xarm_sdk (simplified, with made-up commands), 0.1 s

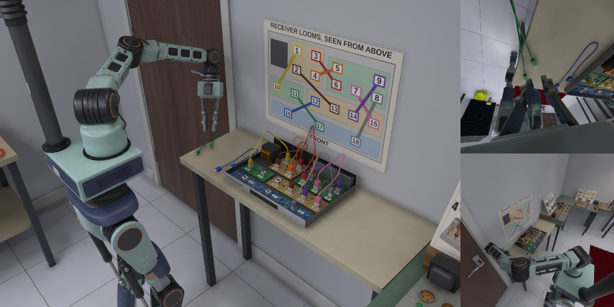R 520 114 101, -37 -30 -88, 62 -79 1, 23. Base. Camera -412 -1170 991, 52 65 -55, 75 -66 -6
arm.set_servo_cartesian([520.1, 114.1, 100.7, 179.4, 28.3, 37.7])
arm.set_gripper_position(141)
base.move(0.0, 0.0, 0.0)

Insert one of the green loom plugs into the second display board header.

arm.set_servo_cartesian([523.6, 118.5, 96.4, 179.7, 27.9, 38.8])
